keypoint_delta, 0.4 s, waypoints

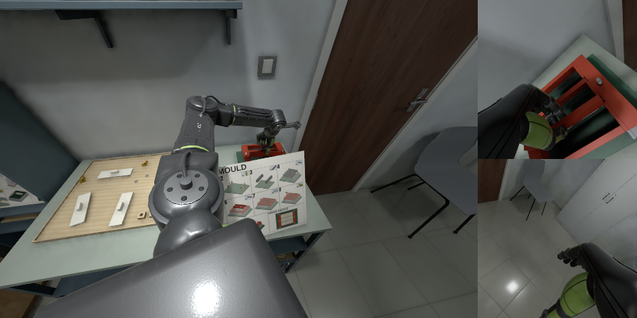R 438 224 -302, 0 100 0, 91 0 42, 96, tips 15 -12 123, 21 106 124, 4 106 125, -13 107 122, -28 104 102. L 139 526 614, -4 97 -22, 12 -21 -97, 5, tips 15 -36 124, 24 -56 126, 6 -56 125, -10 -43 56, -22 -42 50. Base. Head 66 43. Camera 1434, 0 68 73, 100 0 0

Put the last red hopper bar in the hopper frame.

R499500500500499499500499499t500500500 L495506501510502508511499497t501487496i498506498m500507497r500500500l500500500
